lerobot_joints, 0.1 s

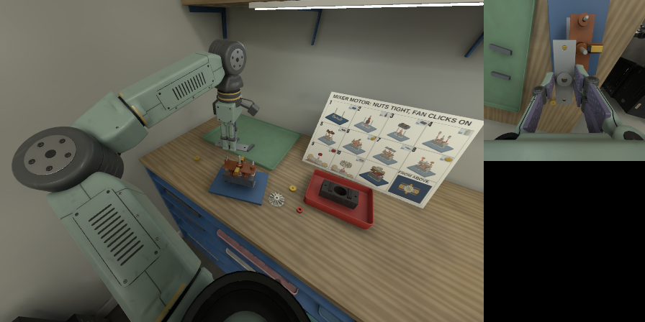R joints -62 111 71 98 66 104 61, 688 63 1031, 1 1 -100, -97 24 -1, 31. Torso joints 613. Base. Head 3 42. Camera 239 4 1350, 74 4 -67, 5 -100 0
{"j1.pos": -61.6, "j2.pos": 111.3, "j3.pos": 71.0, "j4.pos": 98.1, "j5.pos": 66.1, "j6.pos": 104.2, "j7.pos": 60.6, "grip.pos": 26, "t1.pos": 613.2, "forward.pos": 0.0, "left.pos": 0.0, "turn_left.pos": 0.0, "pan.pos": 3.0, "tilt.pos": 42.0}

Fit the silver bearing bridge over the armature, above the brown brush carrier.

{"j1.pos": -62.8, "j2.pos": 112.0, "j3.pos": 68.7, "j4.pos": 103.0, "j5.pos": 63.0, "j6.pos": 104.1, "j7.pos": 55.9, "grip.pos": 17, "t1.pos": 613.1, "forward.pos": -0.1, "left.pos": 0.0, "turn_left.pos": 0.0, "pan.pos": 3.0, "tilt.pos": 41.9}
